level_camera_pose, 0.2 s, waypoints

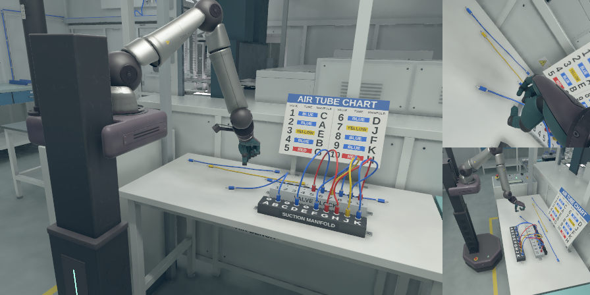R 111 423 1172, 11 99 -4, 25 1 97, 14, tips 17 26 107, 17 68 108, 7 43 74, -10 40 66, -21 39 60. Base. Camera 554, 1 29 96, 100 -2 0
R528606543511599496525501597014t500500500i500500500m500500500r500500500l500500500 B500500500

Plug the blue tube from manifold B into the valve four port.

R526608545508600497521501598014t499500501i500501500m500500499
